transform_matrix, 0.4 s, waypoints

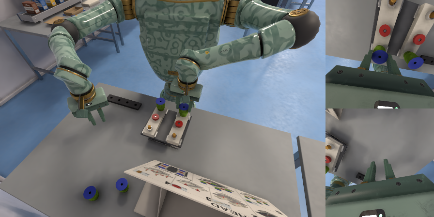R 562 -198 178, 1 0 -100, 65 -76 0, 24. L 401 94 140, 0 -1 -100, -13 -99 1, 39. Base. Camera 855 129 655, -63 -17 -76, -24 97 -3
right matrix: 0.760 0.650 0.008 0.562 0.650 -0.760 0.002 -0.198 0.008 0.004 -1.000 0.178; gripper: 0.024
left matrix: 0.991 -0.131 0.005 0.401 -0.131 -0.991 -0.009 0.094 0.006 0.009 -1.000 0.140; gripper: 0.039
base: 0.000 0.000 0.000

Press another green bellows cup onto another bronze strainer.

right matrix: 0.760 0.650 0.010 0.562 0.650 -0.760 0.002 -0.198 0.009 0.004 -1.000 0.178
left matrix: 0.991 -0.132 0.005 0.400 -0.132 -0.991 -0.010 0.094 0.006 0.009 -1.000 0.129; gripper: 0.028
